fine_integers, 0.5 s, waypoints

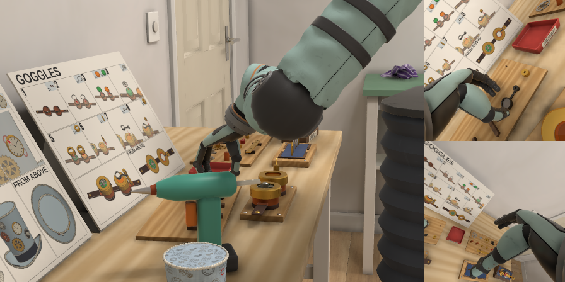R 405 1 406, 0 0 -100, 100 0 0, 81, tips 13 -10 103, 18 89 104, 3 90 105. L 439 164 47, 0 0 -100, -99 -17 0, 33, tips 13 -16 104, 20 -62 105, 6 -62 106. Camera -214 1082 374, 57 -79 -22, -81 -58 -3
40494,147,40646,22208,22219,21,8060,1259,-1034,10330,1783,8897,10428,338,8962,10529,43859,16366,4667,23990,-20234,-4,3301,1284,-1650,10434,2018,-6210,10529,554,-6211,10552

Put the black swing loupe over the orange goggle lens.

40501,142,40635,22206,22217,16,8060,1258,-1031,10331,1784,8896,10429,337,8961,10529,44087,16750,1954,24327,-19875,72,3322,1299,-1626,10436,2015,-6216,10526,551,-6217,10548
